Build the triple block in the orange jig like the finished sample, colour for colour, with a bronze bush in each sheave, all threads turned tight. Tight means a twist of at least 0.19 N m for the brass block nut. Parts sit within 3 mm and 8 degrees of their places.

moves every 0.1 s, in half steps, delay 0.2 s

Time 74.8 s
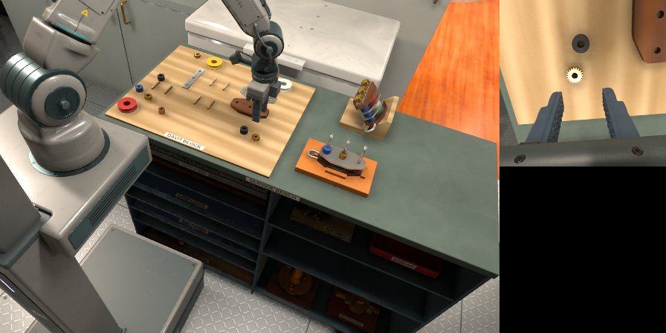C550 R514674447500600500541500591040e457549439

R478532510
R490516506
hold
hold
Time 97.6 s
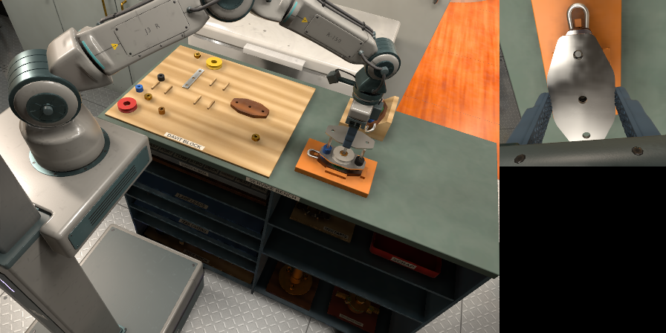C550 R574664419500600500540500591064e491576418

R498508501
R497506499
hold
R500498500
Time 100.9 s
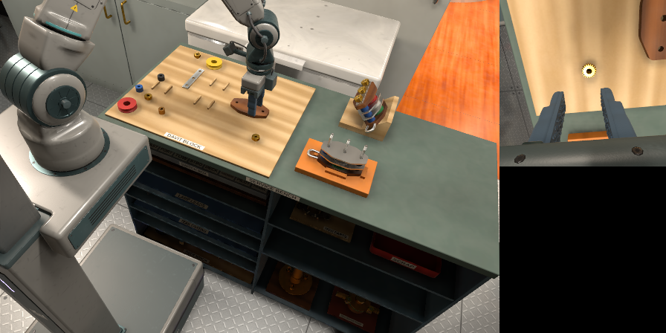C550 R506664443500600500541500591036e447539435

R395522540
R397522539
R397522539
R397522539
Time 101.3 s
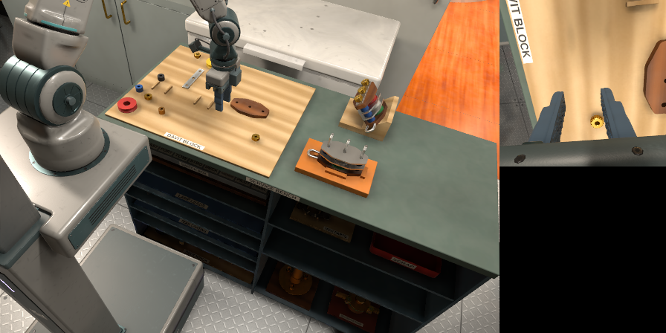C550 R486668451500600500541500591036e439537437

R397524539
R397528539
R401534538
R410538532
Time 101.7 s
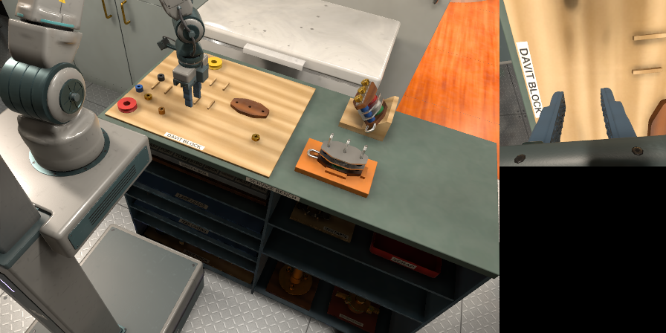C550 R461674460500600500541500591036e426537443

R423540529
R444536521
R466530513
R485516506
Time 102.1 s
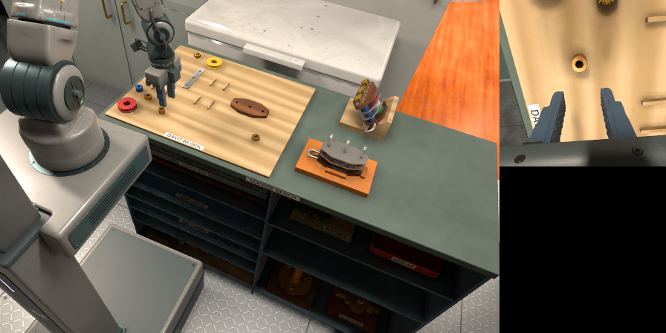C550 R443682466500600499541501591036e420541450

hold
hold
hold
R502514499
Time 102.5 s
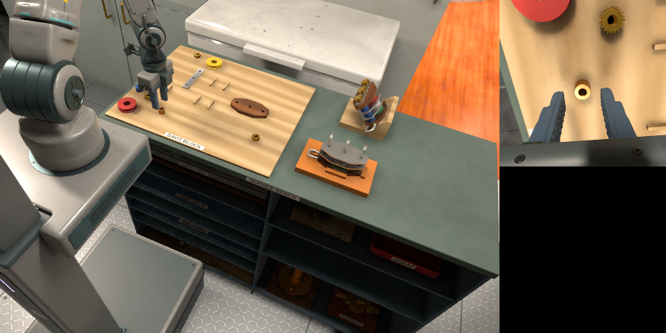C550 R440685467500600500541500591036e421542451

R501530497
R501532497
R500524500
R500514500
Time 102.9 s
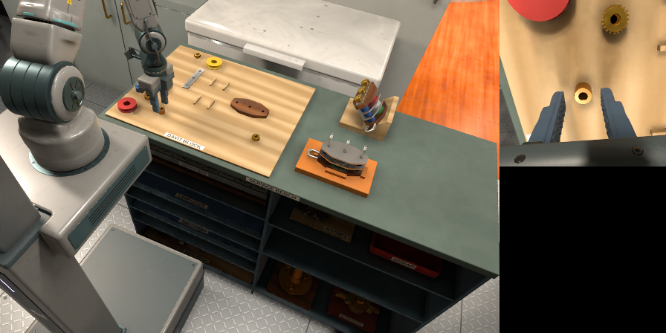C550 R440690467500600500541501591036e425546453

hold
hold
R500498500502500499464
hold
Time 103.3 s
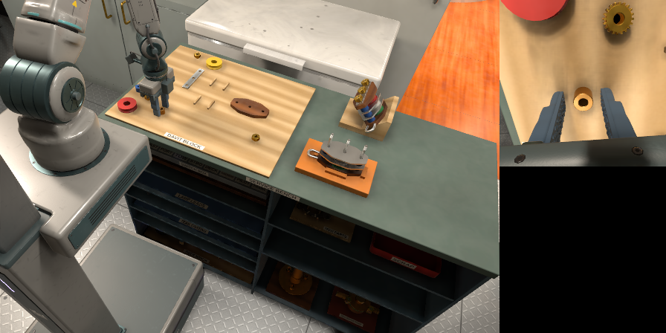C550 R440692467500600500541500591036e427547454

hold
hold
R500496500
R502480499
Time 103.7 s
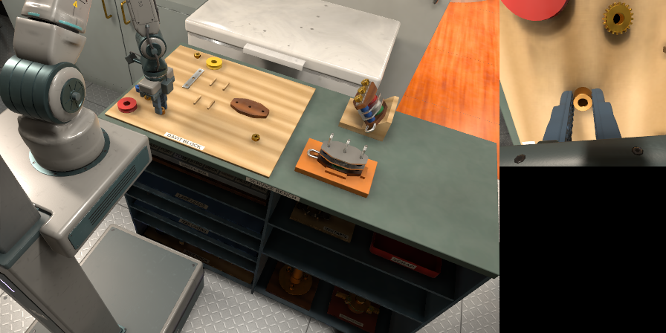C550 R440692467500600500541500591018e428547454

R507462497
R532448488
R562442476
R584450468
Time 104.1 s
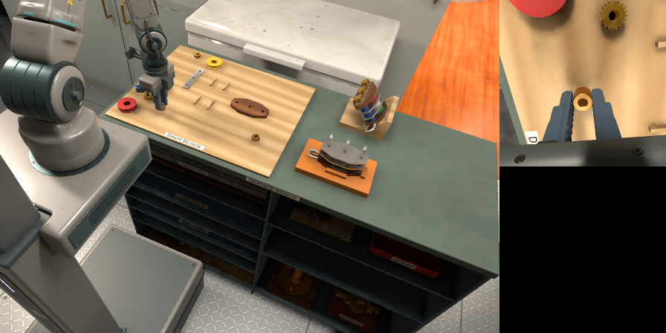C550 R443685466500600501541499591018e424542450

R593462464
R599472462
R601476462
R601478462
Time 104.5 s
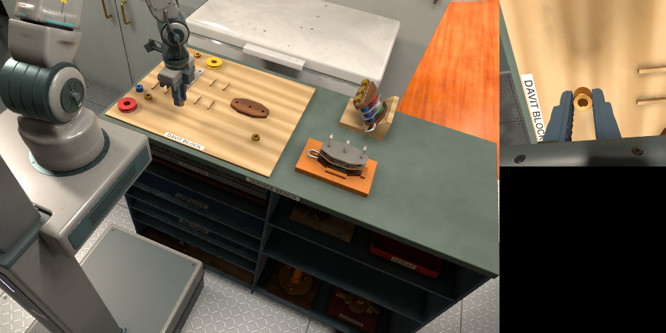C550 R462676459500600501541500591018e430537442

R602480463
R602480463e540510491
R601480462e540512491
R600478464e544512487
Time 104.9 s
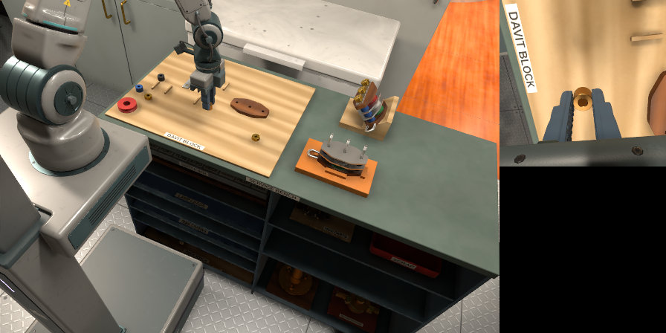C550 R484671451500600501541500591018e440538438

R600478464e548514486
R601480462e548518486
R599480462e550520485
R599478462e550522485
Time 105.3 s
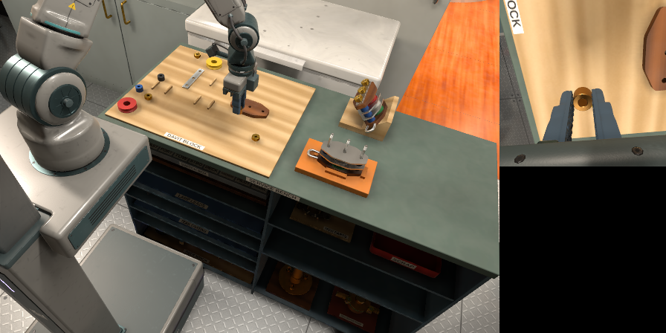C550 R506667444500600501541500591018e450541436

R602478463e552526484
R602480463e554530484
R600480464e554532484
R599480462e555536481
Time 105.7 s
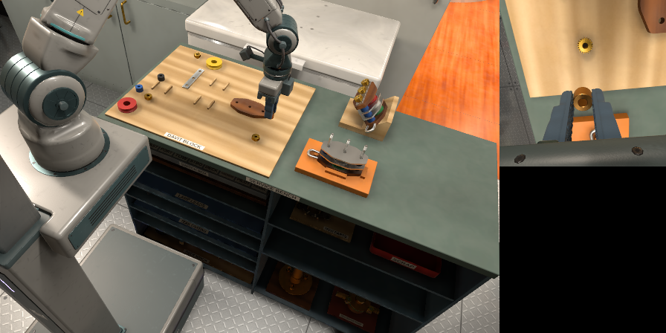C550 R527662436500600501541500591018e461546432

R599480462e558540478
R600482464e560544477
R602484463e561550475
R598488465e561558470
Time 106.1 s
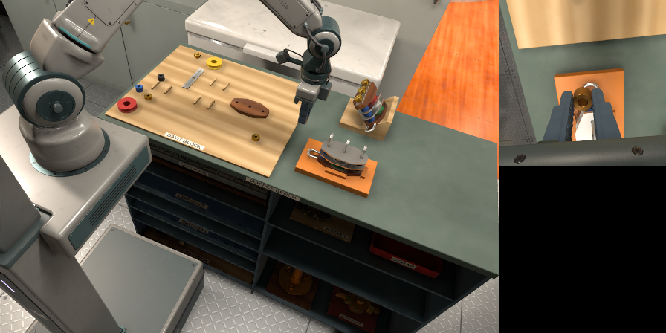C550 R549658428500600501541500591018e473555428

R594492466499500498500e562562466
R581500471
R564510478
R539520485500500500500
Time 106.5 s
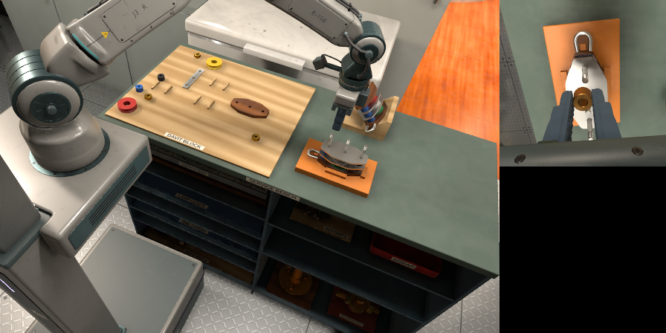C550 R566656422500600500541500591018e483564423

R519524493
R506516498
hold
hold
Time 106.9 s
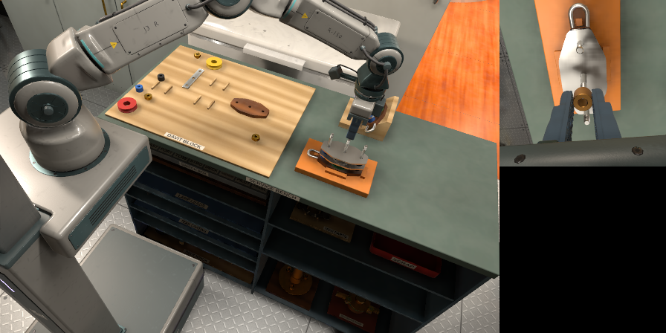C550 R574661419500600500541500591018e491575419

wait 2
R498504501
R498510501
R499514503
R501516502
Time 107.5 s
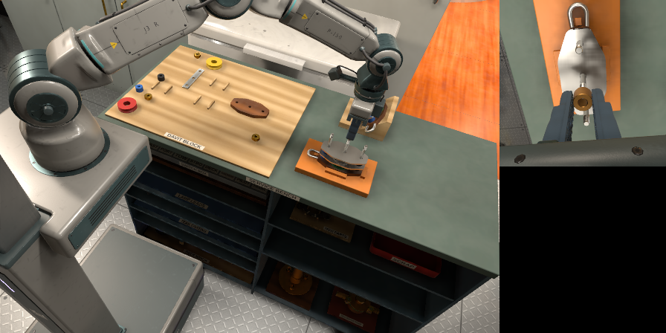C550 R574661419500600500541500591018e490575419

R500510500
hold
hold
hold
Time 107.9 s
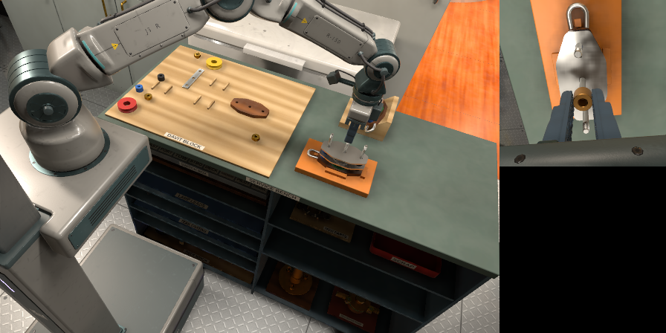C550 R574664419500600500541500591018e491576419

R500524500
R500546500
R500556500
R500546500500500500511
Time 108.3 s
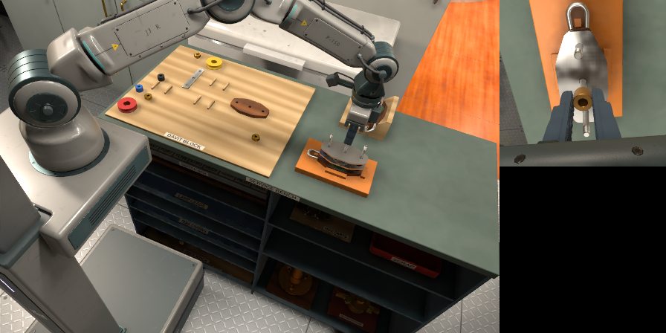C550 R574669419500600500541500591018e492578419

R499526498
hold
R500500500
R500496500
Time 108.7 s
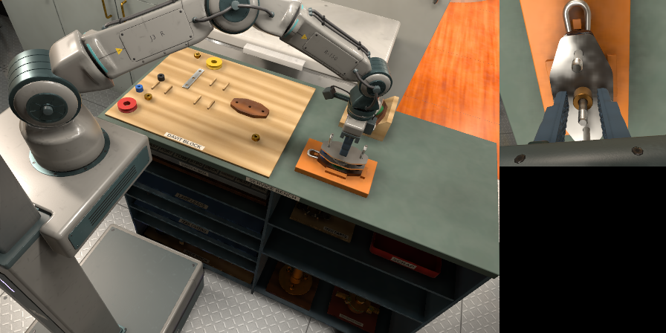C550 R574675419500600500541500591029e493582419

R500476500
R498452501
R488426507
R472416515
R440436529
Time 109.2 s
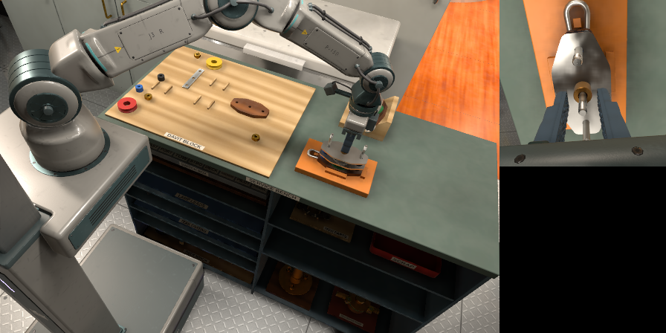C550 R573668419500600500541500591029e491576419

R412468540500500500511
R397490550
R395500551e427438545
R397506550e430448540
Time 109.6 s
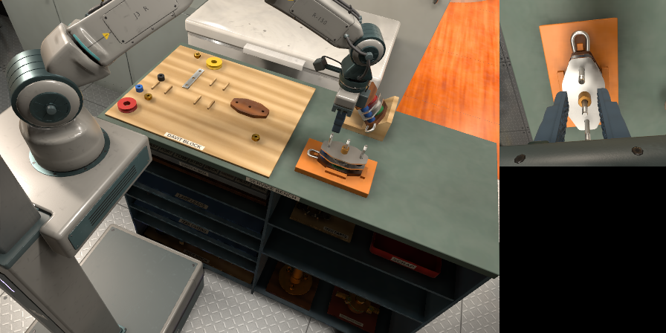C550 R562657425500600500541499591031e482563424

R397508550
R397510550
R399512549
R399514549
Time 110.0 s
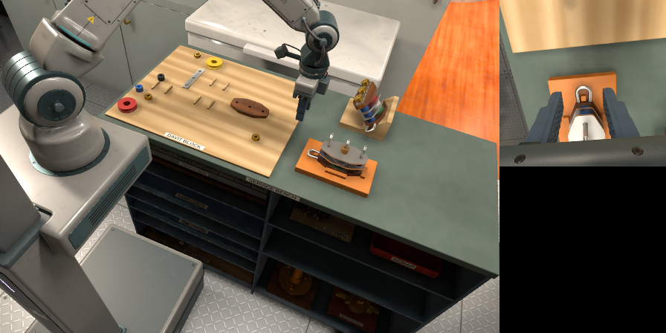C550 R537658437500600500541500591040e463549433

R397516550
R397516550
R399516549
R399516549
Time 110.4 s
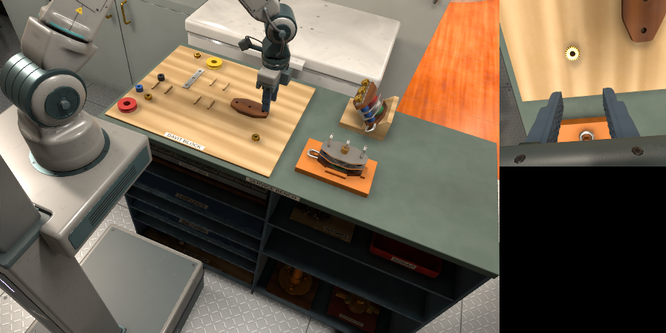C550 R515662447500600500541500591040e450542437

R399516549
R399518549
R399518549
R397518550
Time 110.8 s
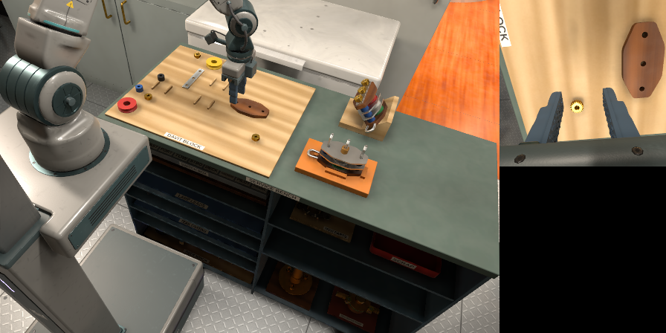C550 R493665457500600500541500591040e438539440

R397516550
R399516549
R400516551
R397518550
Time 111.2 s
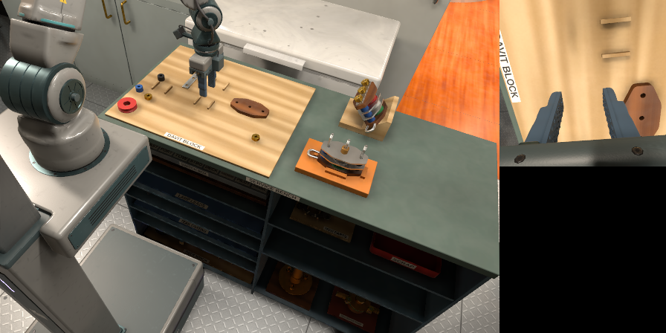C550 R471669467500600500541500591040e426538444

R397518550
R399518549
R399518549
R399522549
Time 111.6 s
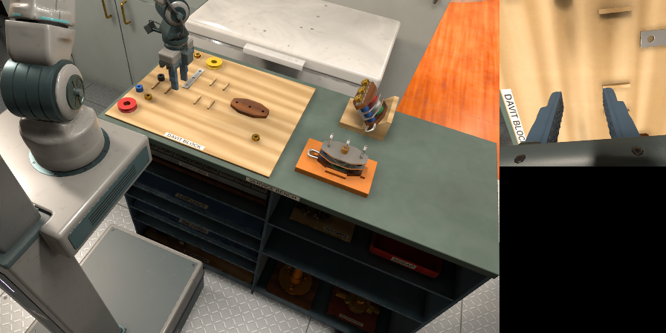C550 R449673478500600500541500591040e413539449

R403528548
R412536544
R424538537
R444536528
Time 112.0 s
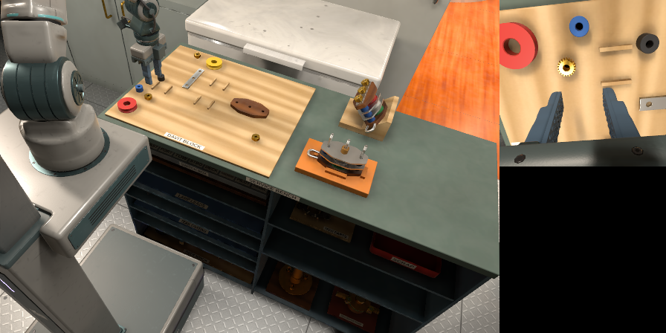C550 R428678488500600499541501591040e400544454

R466528517
R486516508
hold
hold
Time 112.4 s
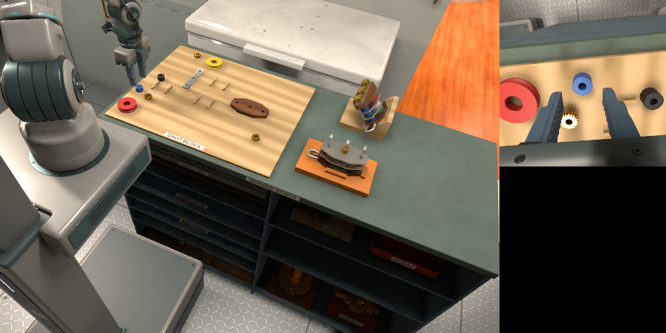C550 R418685493500600499541501591040e395549458

hold
R502514499
R503530497
R503534497
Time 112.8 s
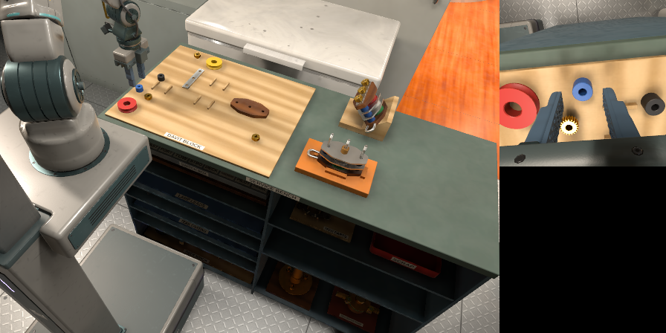C550 R417685493500600500541500591040e396549458

R502526499
R500514500
R500504500
hold
